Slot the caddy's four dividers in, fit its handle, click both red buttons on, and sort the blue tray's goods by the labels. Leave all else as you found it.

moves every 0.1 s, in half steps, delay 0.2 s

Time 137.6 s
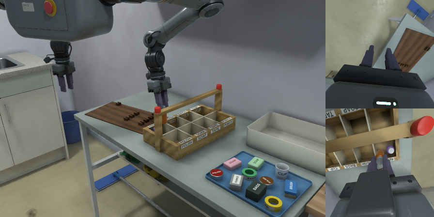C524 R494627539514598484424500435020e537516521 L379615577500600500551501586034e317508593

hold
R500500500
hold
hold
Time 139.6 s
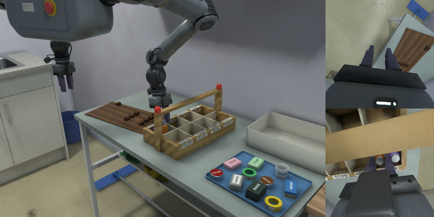C524 R495644538514598484424500435029e533526521 L379615577500600500551500586034e317508593

R501460502
R497432508504500503500
R495410513505500506500
R501394511509500509500
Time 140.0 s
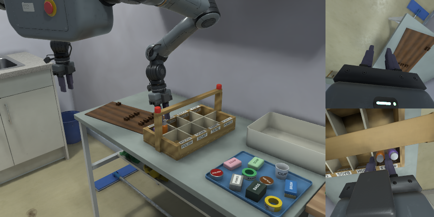C524 R495636539513598485424500435029e536521521 L379615577500600500551500586034e317508593

R513390505514502511526e555422452
R539402493514506511500
R565422478509510509500
R588456466504514505500
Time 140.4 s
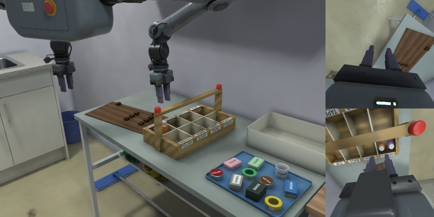C524 R498613540505600494423501436029e548505510 L379615577500600500551500586034e317508593

R602484454500518500500
R605502446495520498500
R603510443495520498500
R601516437496522497500e518494406
